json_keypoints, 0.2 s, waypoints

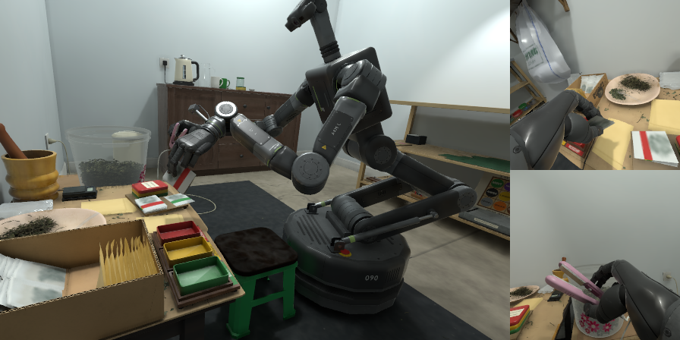R 751 -178 161, 47 74 -47, 79 -11 61, 36, tips 15 20 124, 24 72 125, 6 70 125, -10 41 61, -22 40 56. L 672 294 152, 41 7 -91, -40 -88 -25, 4, tips 14 -35 126, 24 -53 126, 7 -54 126, -10 -41 59, -22 -41 54. Base. Camera 538 1031 379, -11 -95 -28, -99 9 8
{"right": {"points": [694.9, -267.4, 218.2, 729.4, -175.1, 144.3, 773.0, -181.0, 178.2], "thumb": [15.4, 20.3, 124.4], "index": [23.7, 71.7, 125.5], "middle": [5.9, 70.0, 125.4], "ring": [-10.1, 41.4, 60.8], "little": [-21.6, 40.3, 55.6]}, "left": {"points": [623.5, 284.8, 261.2, 667.8, 283.4, 149.1, 677.2, 304.1, 155.0], "thumb": [13.7, -34.9, 125.7], "index": [24.0, -52.9, 125.8], "middle": [6.5, -54.1, 126.3], "ring": [-10.4, -41.3, 58.8], "little": [-21.6, -40.5, 53.6]}, "base": [0.0, 0.0, 0.000]}

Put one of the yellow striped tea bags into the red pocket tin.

{"right": {"points": [694.9, -267.4, 218.9, 735.2, -175.9, 149.5, 767.4, -180.3, 174.6], "thumb": [15.3, 24.5, 123.9], "index": [23.7, 70.7, 125.2], "middle": [5.8, 68.1, 124.9], "ring": [-10.1, 41.0, 61.3], "little": [-21.3, 40.3, 55.7]}, "left": {"points": [629.9, 297.2, 263.6, 666.9, 306.2, 149.4, 672.4, 324.8, 154.4], "thumb": [15.8, -46.7, 122.6], "index": [22.7, -47.9, 124.0], "middle": [6.0, -49.3, 124.3], "ring": [-10.6, -41.5, 58.5], "little": [-20.9, -40.2, 54.0]}}
